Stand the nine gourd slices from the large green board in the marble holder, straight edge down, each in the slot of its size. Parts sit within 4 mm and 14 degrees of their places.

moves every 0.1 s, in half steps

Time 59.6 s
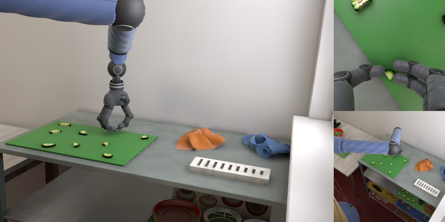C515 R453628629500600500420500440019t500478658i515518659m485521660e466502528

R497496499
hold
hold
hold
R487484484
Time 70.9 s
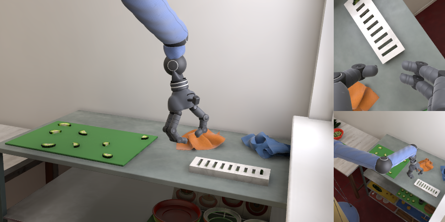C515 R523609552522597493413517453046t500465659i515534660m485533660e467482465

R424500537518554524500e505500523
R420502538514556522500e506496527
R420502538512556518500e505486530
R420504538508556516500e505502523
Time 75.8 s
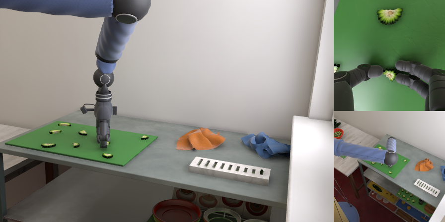C515 R445631589500600500485500599025t500475658i515521658m485524659e470496496

Rm500496500
hold
Ri500500501
R497496499m500497499
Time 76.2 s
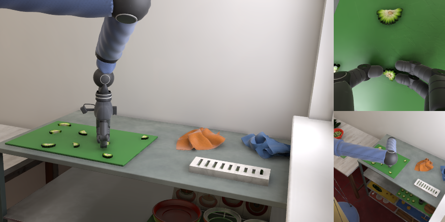C515 R445631589500600500485500599024t500476658i515521659m485524660e470496496

R497492499
R499486498
R499480498
R497482499t500502499
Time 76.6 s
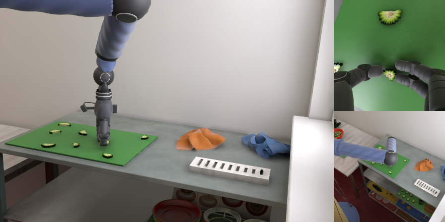C515 R445629589500600500485500599024t500476658i515521659m485524660e470495495

hold
hold
Rm500497499
hold
hold
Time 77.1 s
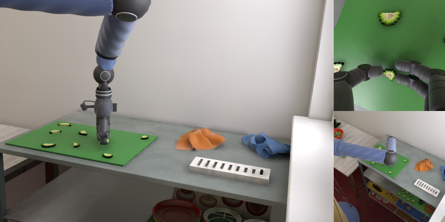C515 R445628589500600500485500599024t500476658i515521659m485524660e470495495

R509482496500498500500e500504496
R525468491500494500500e500496481
R547462481499482498500e499484477
R562466474498466497500e501474476
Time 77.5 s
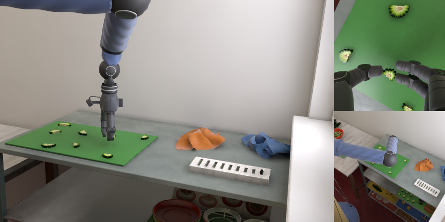C515 R453622587501600500476501597024t500476658i515521659m485524660e470493491

R569472470497456495500e499472479
R569478470496450491500
R567480471494448487500
R563484469490448485500
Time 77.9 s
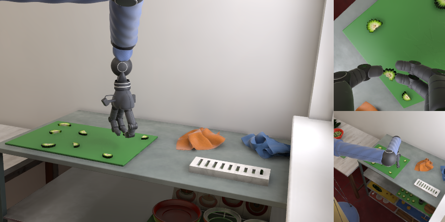C515 R468618580507600497443506582024t500476658i515521659m485524660e470485486

R561484470487448484500e499466517
R560486471486448483500e499472517
R560488471485448481500e499468520
R561490470484448482500e498468523
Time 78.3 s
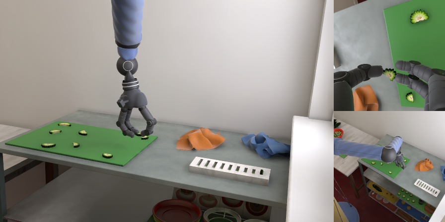C515 R482616574521597493418522553024t500476658i515521659m485524660e469477487

R561488470479450482500e498468530
R560490471478450484500e498470530
R558490472476450482500e497470533
R559492469475452483500e497474533
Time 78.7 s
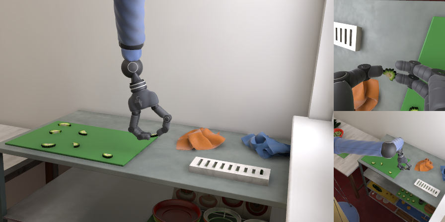C515 R496614568536592487409538515024t500476658i515521659m485524660e469469491

R559492469472454482500e497478540
R560492471470454483500e497480547
R558492472469454485500e496482550
R559494469466456484500e496486550
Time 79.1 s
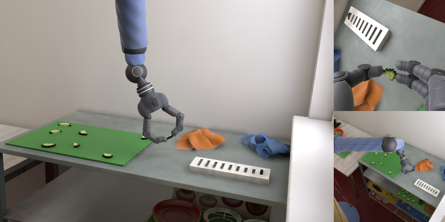C515 R510613561551584482415546475024t500476658i515521659m485524660e468463498

R559494467464458485500e497492554
R560496468464460485500e496492560
R559496469462462486500e495496563
R560496468460464486500e495502565
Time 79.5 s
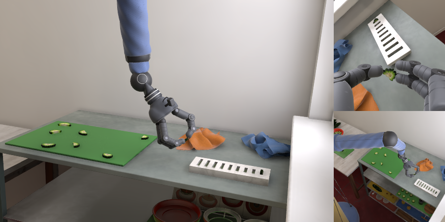C515 R524612555565573477432541439024t500476658i515521659m485524660e466460508

R562496467458466487500e496512567
R562498467458468487500
R564500466457470485500
R563500464455472486500
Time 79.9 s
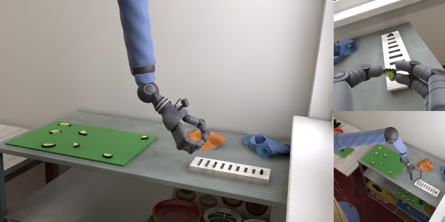C515 R538612548577558473452523415024t500476658i515521659m485524660e465461520

R565502465455474486500e492540579
R566502462455476486500e491548578
R569504460455480486500e488558584
R573504458455482486500
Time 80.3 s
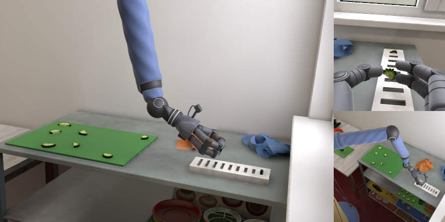C515 R554612540586541470468497405024t500476658i515521659m485524660e463468535

R574508457461486484500
R573510455467490486500
R568512458478496488500
R559514462489498490500
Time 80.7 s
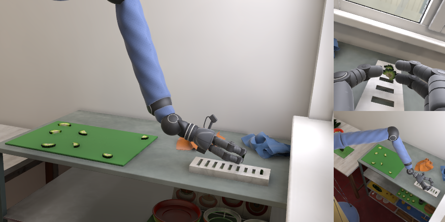C515 R570615531591526469473479406024t500476658i515521659m485524660e459483551

R543512470497500492500
R528510477
R513506487
hold
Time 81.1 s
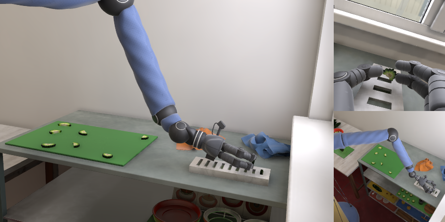C515 R576617528592523469473480406024t500476658i515521659m485524660e456492558

hold
R499500498500498504500
R502506499500496507500
R506506498500496507500
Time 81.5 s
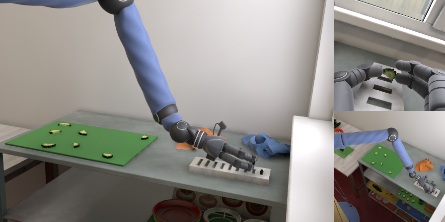C515 R576619528592526470475479405024t500476658i515521659m485524660e456491557

R504508500500498507500e492514517
R503504498e490520521
R501502497e490524521
R502502499501500502500e493524514
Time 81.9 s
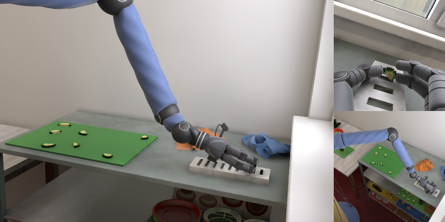C515 R578620527591529471476478405024t500476658i515521659m485524660e455492559

R501502497e493522514
R499500498
R498500497
R497500499
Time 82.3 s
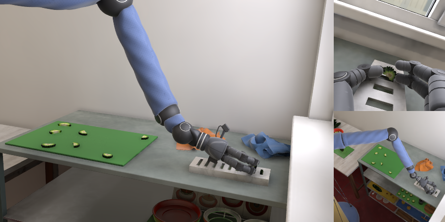C515 R578621527591529471477478405024t500476658i515521659m485524660e455493560

R497502499
R496500500
R493498500
hold
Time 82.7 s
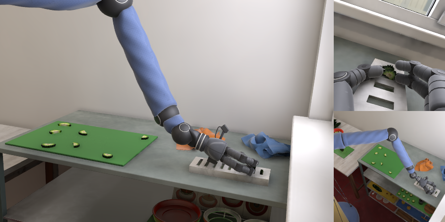C515 R577622527591529471477478405024t500476658i515521659m485524660e454494560

Rt500501500
R496496500m500499500
Rt500499500i500501500m500501500
Rt500498500i500503500m500503500
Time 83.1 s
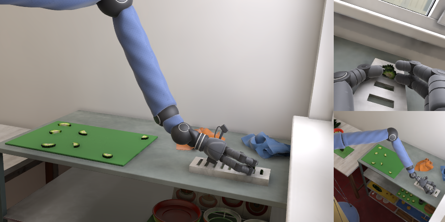C515 R577622528591529471477478405025t500475658i515521659m485524660e455493560

hold
Rt500498500
Rt500496500i500503500m500502500
R496494500t500495500i500503500m500502500
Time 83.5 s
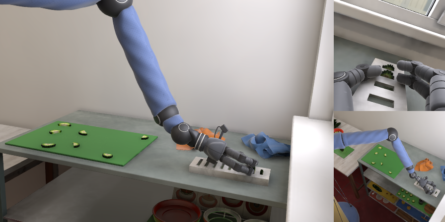C515 R577622528591529471477478405031t500472658i515525659m485527660e455493560

R494492499
R494492499
Rt500500501i500502500
Rt500501500
hold
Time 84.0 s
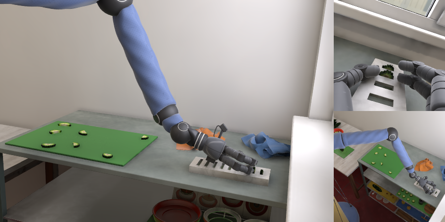C515 R577621528591529471477478405035t500470659i515528660m485528660e455492560

hold
R499490498
R497482499t500496500i500504500m500504500
R488470508501500502500t500495500i500505500m500505500
R476460515503500508500m500505500
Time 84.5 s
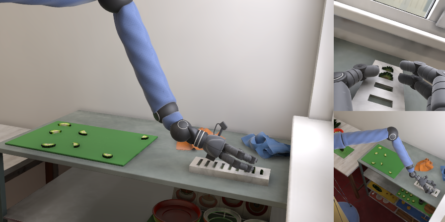C515 R576619528591530471477478405041t500467658i515531660m485531660e455488558

R464456526506500520500e505410475
R453460538512500533500m500501500e501388468
R444464550514498543500
R439470561516496554500
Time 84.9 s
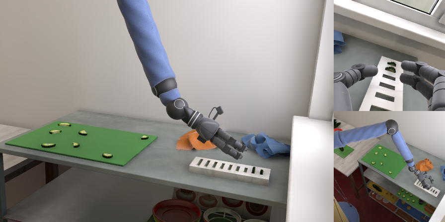C515 R566612536583550473481479404046t500465658i515533660m485533660e456464550

R437474562515494560500
R439478563515494560500
R435484566515492560500e496440450
R434488567515492560500e501462454
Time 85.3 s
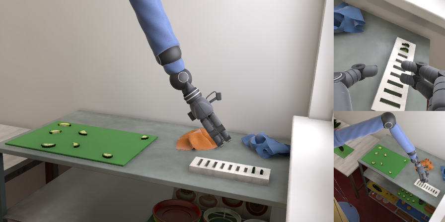C515 R553609549557580482493483402046t500465658i515533660m485533660e454443538

R434492567514490558500e505484463
R430494569514490555500e507500474
R427496571513488549500e509512485
R425498575513486546500e512522492
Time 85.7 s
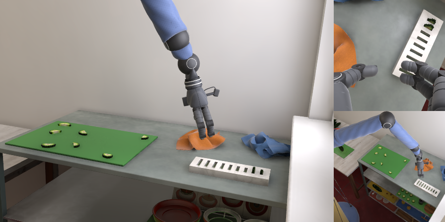C515 R537609564524597492505491401046t500465658i515533660m485533660e455438532

R419502578512486540500e513530501
R416506583509486532500e509532513
R407510588505486523500e504530528
R407512588503484512500e499524536
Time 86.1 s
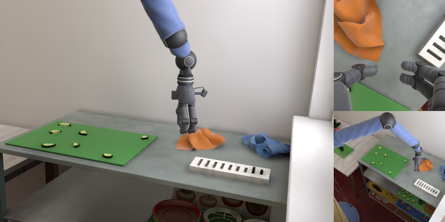C515 R520610581502600499517499401046t500465658i515533660m485533660e455440532

R404518591502484506500e498526542
R405520590501484502500e497530547
R410522586500484500500e497534547
R418524579500486500500
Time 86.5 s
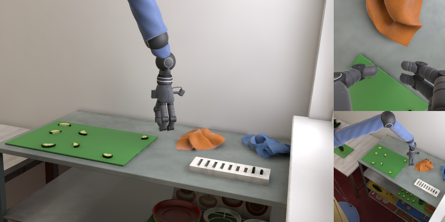C515 R500615600501600500529500404046t500465658i515533660m485533660e454442540

R428528565501490502500
R444528553501492502500
R461528535
R476524522502498499500
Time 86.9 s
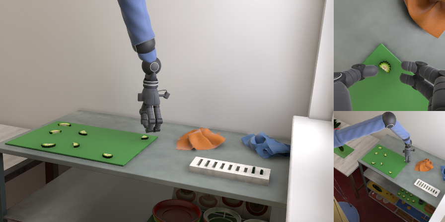C515 R488622612500600499534500406046t500465658i515533660m485533660e454449547

R488514508
hold
hold
hold
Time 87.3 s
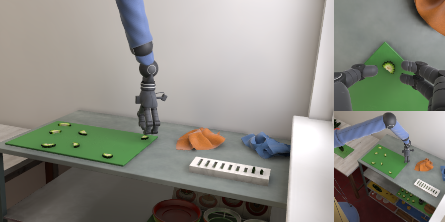C515 R486624613500600500534500406046t500465658i515533660m485533660e454450548

hold
hold
R501498497
R502498496
hold
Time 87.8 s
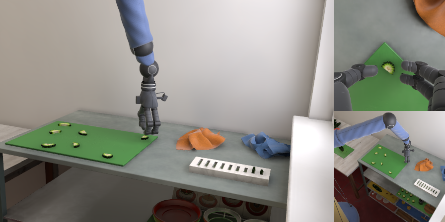C515 R487624613500600500534500406046t500465658i515533660m485533660e454450548

hold
hold
R499510498t500504500i500496500m500495500
R499522498
R498528501500502500500t500504500
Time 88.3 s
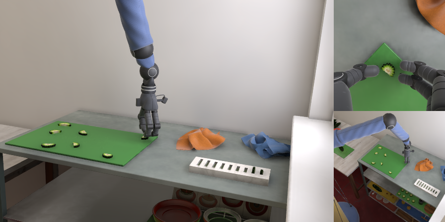C515 R487627613500600500534500406039t500468658i515530660m485529660e454452549

R498524501i500499500m500499499
R499516498i500499500m500499500
R501508497m500498500
R498504497t500503499i500497500m500497500
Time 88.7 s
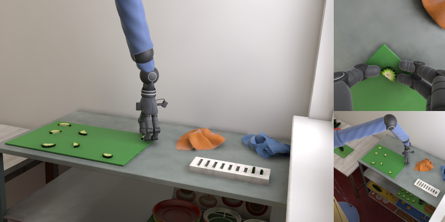C515 R487631613500600500534500406036t500470658i515529659m485528660e454455550

Rt500500501i500500501m500500501
Rt500500501i500500501m500502501
Ri500501501
Rt500499500m500501501
R497500499t500501499i500499500m500499500
Rt500503499i500497500m500497500
R497498499501500502500t500505498i500496499m500496499
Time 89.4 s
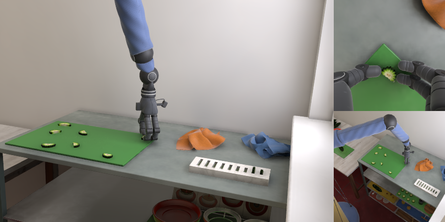C515 R487631613500600500534500406031t500473658i515526659m485526659e454456550

Rt500504499m500496499
Rt500503499m500496499
R498498497500500500500i500498500
R498496497t500503499
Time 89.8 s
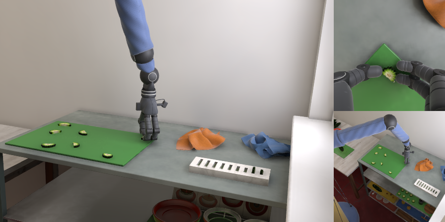C515 R487631613500600500534500406027t500474657i515523659m485525659e454456550

Ri500498500
Rt500504499m500496499
Ri500498500
Rt500504499m500495499
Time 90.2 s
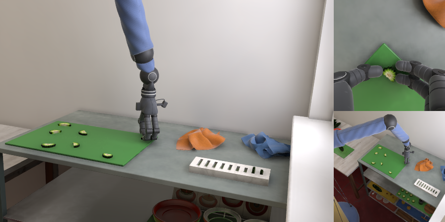C515 R487631613500600500534500406025t500475658i515521659m485524659e454456550

hold
hold
Rm500496500
Rt500503499
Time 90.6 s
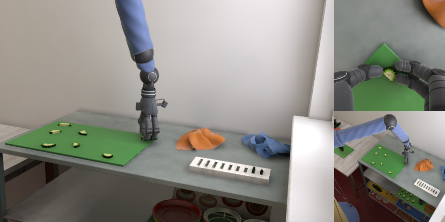C515 R487631613500600500534500406024t500476658i515521659m485523660e454456550

hold
R499496498
R499494498i500500501
R499490498
R499482498
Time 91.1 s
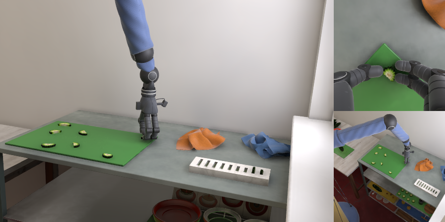C515 R487630613500600500534500406023t500476658i515521659m485523660e454455550

R498478497
R498484497t500502499
hold
hold
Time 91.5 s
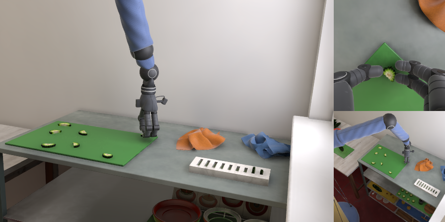C515 R487628613500600500534500406023t500476658i515521659m485523660e454453549

hold
R498486478
R498472456e503482479
R512460430500504500500e503468467
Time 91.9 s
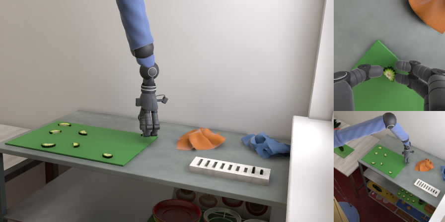C515 R487625608500600500533500406023t500476658i515521659m485523660e454450546

R530458414501506497500e500464467
R547462408497510488500e495464474
R558468413493512481500e495474484
R561474420491514475500
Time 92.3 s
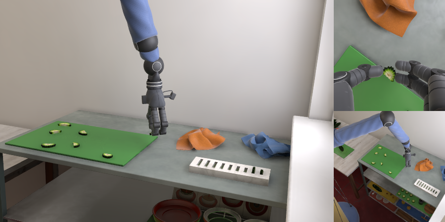C515 R498617589510599497526495404023t500476658i515521659m485523660e453440539

R565478424491514468500
R564480430491514463500
R564482433489514462500
R565486434490514459500
